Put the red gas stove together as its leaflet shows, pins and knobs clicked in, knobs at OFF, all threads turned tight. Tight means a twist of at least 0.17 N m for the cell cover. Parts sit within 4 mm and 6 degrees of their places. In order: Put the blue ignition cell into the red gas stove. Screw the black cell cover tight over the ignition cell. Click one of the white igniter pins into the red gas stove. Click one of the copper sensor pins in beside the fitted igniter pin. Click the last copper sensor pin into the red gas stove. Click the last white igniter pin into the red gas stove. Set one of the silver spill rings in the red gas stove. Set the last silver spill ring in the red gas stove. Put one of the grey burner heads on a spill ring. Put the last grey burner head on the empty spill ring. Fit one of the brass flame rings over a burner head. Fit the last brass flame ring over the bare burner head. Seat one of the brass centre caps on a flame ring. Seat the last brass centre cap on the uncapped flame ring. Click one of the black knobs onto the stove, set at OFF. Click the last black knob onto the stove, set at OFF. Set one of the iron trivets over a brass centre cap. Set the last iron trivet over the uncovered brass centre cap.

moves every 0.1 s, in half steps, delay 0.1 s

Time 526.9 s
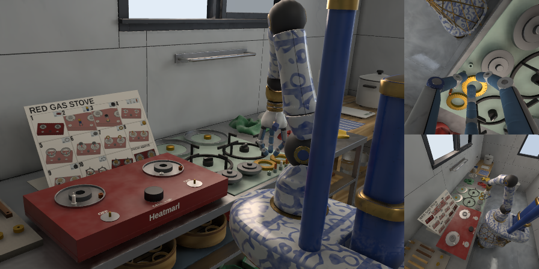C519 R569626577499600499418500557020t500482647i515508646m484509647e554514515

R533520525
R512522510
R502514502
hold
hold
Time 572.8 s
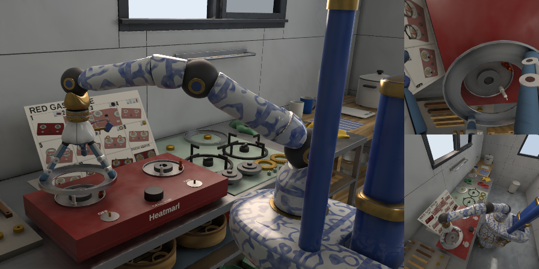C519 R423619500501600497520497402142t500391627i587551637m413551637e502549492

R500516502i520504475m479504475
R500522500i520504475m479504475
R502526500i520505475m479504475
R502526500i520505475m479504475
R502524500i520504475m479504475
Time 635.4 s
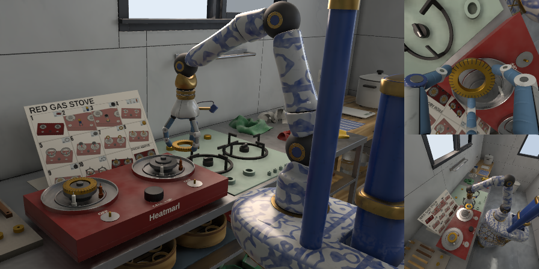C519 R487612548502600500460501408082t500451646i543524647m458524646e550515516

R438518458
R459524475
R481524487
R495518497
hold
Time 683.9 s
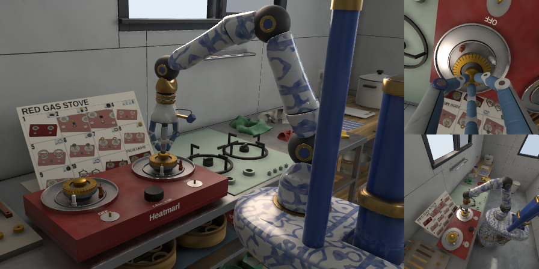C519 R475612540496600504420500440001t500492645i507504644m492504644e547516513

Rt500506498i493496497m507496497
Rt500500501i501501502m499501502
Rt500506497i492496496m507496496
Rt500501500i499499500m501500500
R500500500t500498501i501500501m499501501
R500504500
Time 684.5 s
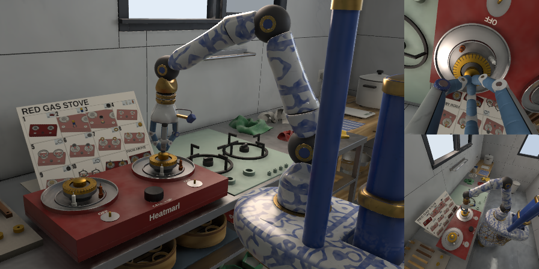C519 R475612540496600504420500440000t500492645i507504645m493504645e547516513

R500508500
R500510500
R500510500
R500514500
R500522500i501501501
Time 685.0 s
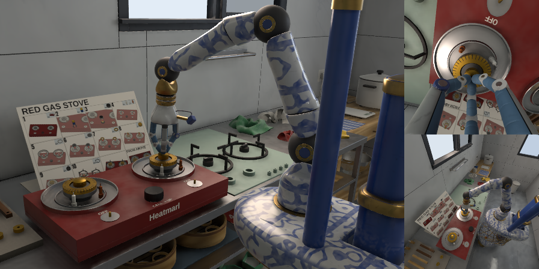C519 R475614540496600504420500440003t500490646i508504646m492505646e546516514

R500526500
R500526500i502501501m499500501
R500526500i503501502
R500524498500500498500i502500501m500499500
R500518498t500504499i494496497m507495496
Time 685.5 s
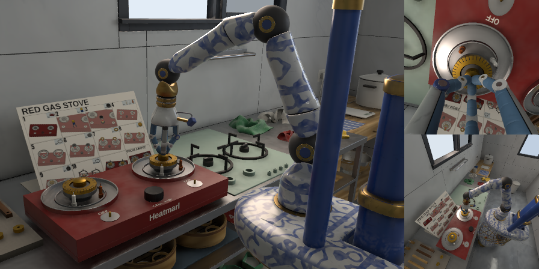C519 R475615540496600505420500440001t500492645i506505645m492506646e546516514

R500512498t500509495i488492492m514491491
R500506498t500512493i484490489m518489488
R498502498t500511494m516491489
R498500500t500510495i486491491m515492490
hold
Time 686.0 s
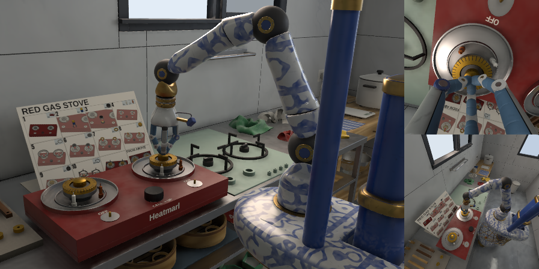C519 R475615540497600505420500440000t500493644i505503644m494503645e546516514

Rt500509495i487492491m514492491
Rt500497502i503502502m497502502
hold
Rt500497502
Ri502501501
R500500500t500497501i503501501
Rt500497502
Ri503501501
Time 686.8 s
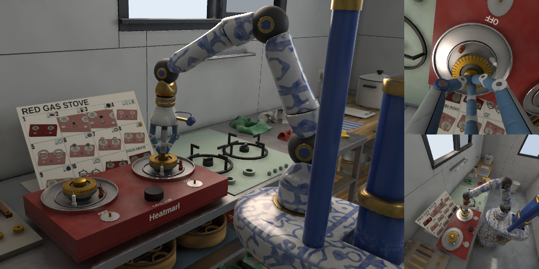C519 R475614540497600504420500440004t500491647i509505646m491505647e546516514

hold
Rt500497501i502500501
hold
Ri501500501
hold
hold
Ri501501501
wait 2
R500490502t500495501i504502501m497502500
R503480508t500489501i510506501m493504500
R516480524500506500500t500487500i513507500m488507500
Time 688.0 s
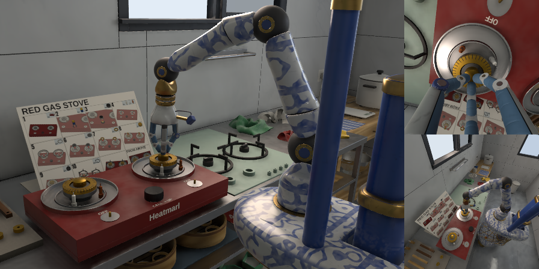C519 R475612541497600504420500440012t500485648i512507647m489506646e547516513

R532486543498512500500t500485499i514508499m485509500
R543498561498518500500t500485499i514508499m484509500
R550508574498524498500
R552516578498526498500
R554522576498526498500
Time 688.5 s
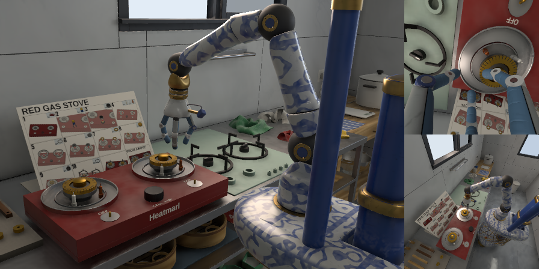C519 R487613557498600503410499456051t500466647i529517646m471516646e551515517

R554524576498526498500
R554524578498526498500
R554524576498526498500
R554526576500526498500
R552528574500524498500
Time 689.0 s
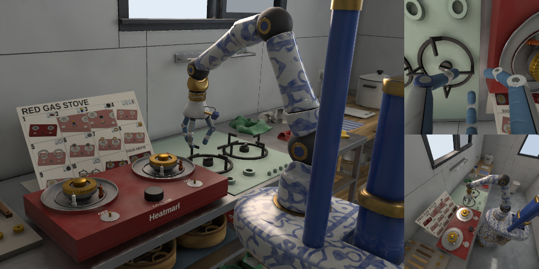C519 R502619578499600500402499479053t500465647i530517646m470517646e550518526

R549528572500524498500
R543530561500522498500
R532528545500516498500
R519526525
R506522509
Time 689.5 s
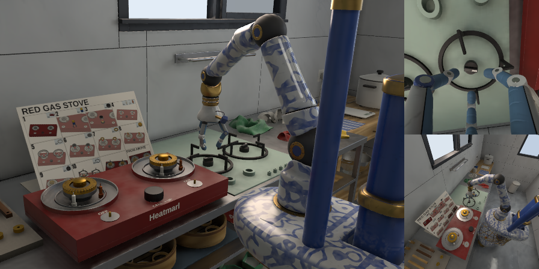C519 R511627592501600499400501495053t500465647i530517646m470517646e549522535

R500514500
hold
hold
hold
R498504498
R497514496
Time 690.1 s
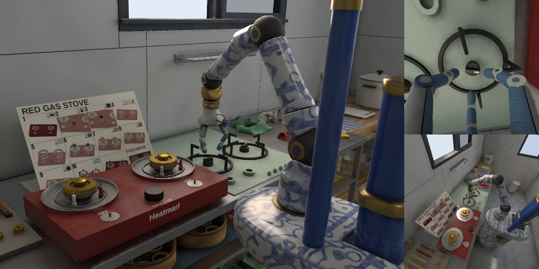C519 R511629592501600499400501495053t500465647i530517646m470517646e548523536

R499530496
R500544498
R500546500
R500542500
R500530500
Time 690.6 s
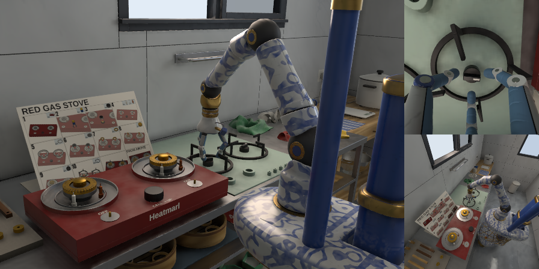C519 R511639592501600499400501495053t500465647i530517646m470517646e545526539

R500518500
R502508500
hold
hold
hold
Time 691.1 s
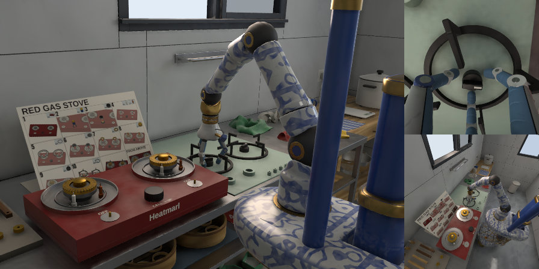C519 R511642592501600499400501495053t500465647i530517646m470517646e544527541

R498500500t500505500i496498500m504498500
hold
Rt500505500m504498500
Rt500505500i496498500m504498500
Rt500505500i496498500m504498500
Rt500505500m504498500
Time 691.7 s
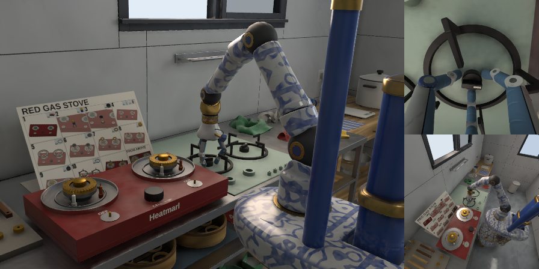C519 R511643592501600499400501495040t500473647i525514646m475514646e544527541

Rt500505500i496498500m504498500
Rt500501500i501500500m501499500
Rt500518492i478487489m522487489
Rt500534479i460476468m540477468
Rt500544466i451472448m548472448
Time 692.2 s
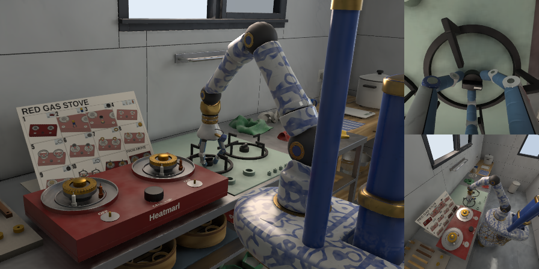C519 R511643592501600499400501495033t500477646i521513646m479512646e544527541

Rt500542467i453473450
R500492500t500541468i453473451m547473450
R500480500t500540470i454472452
R500460500500504500500i454471452
R500442500498510500500
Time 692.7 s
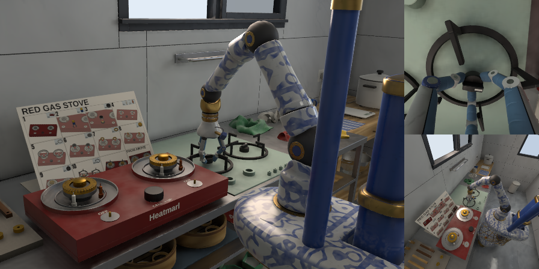C519 R511638592501600499400501496031t500479644i520514645m479513645e546526539

R495422493498516500500
R488406480500520498500
R478408457500522498500
R468426435500524500500
R461450418500524500500
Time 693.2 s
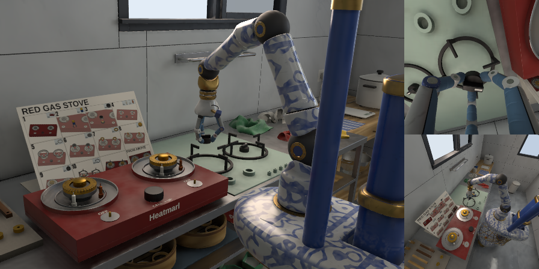C519 R507616583501600499401501515031t500479644i521514645m479513645e551518526

R455470404498524498500
R452486401498524498500
R454496401500526500500
R454500401500526500500
R454500401498524500500
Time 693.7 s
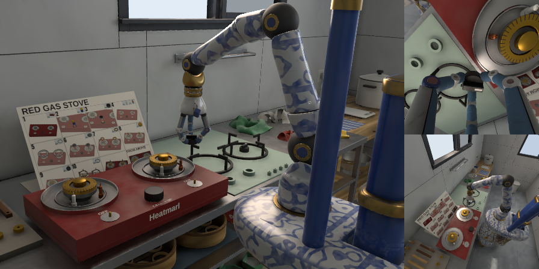C519 R494612556502600500408501538031t500479644i521514645m479513645e553514514

R452502399498524500500
R454502399498524500500
R454500401498524500500
R454500401500526500500
R454502399500526500500
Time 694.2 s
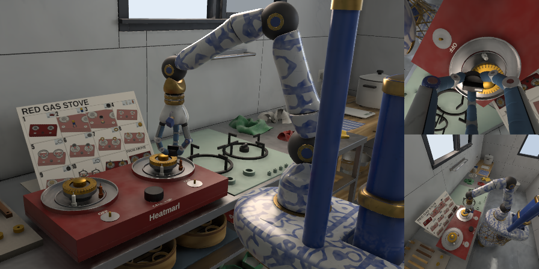C519 R482612529502600500419501558031t500479644i521514645m479513645e550514508

R454502401498524500500
R454500401498524500500
R454500399500524500500
R454502401500524500500
R454502401498524502500t500539471i454471451m548473449
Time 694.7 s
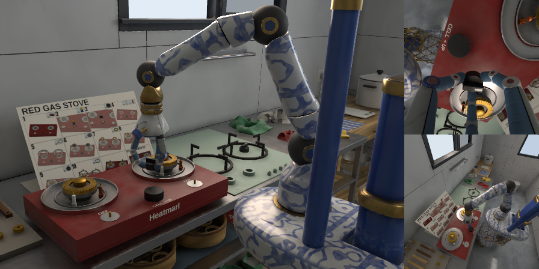C519 R469613501503600501434501575031t500479644i521514645m479513645e541517501

R452502401498524502500
R454502399500526500500e458524457
R454506399500526500500
R454510401498524502500
R458516412498522502500
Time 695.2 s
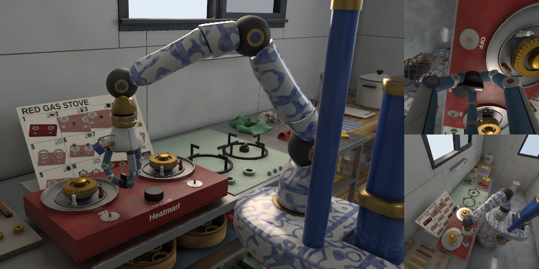C519 R456614474502600500454501589031t500479644i521513645m479514645e529524490

R467524431500516500500
R478528455500510500500
R490528479
R497520494498502502500
R500508500
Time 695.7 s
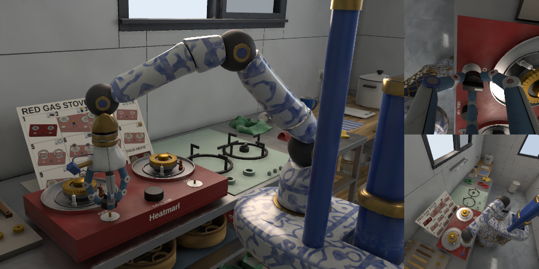C519 R451621463502600500462501592031t500479644i521513645m479514645e523530484

hold
hold
R502502500500498500500
R502506498500494502500
R502506498502492502500t500538472
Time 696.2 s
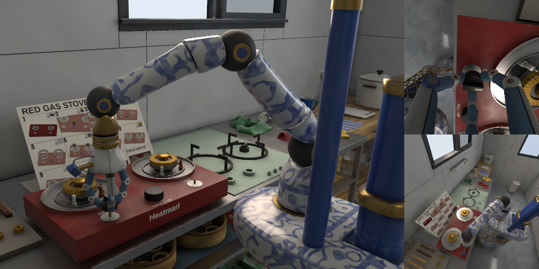C519 R451622463502600500460500592031t500479644i521513645m479514645e523530484

R504506497504494501500
R504508497502496502500
R502510500
R500510500
R500512500
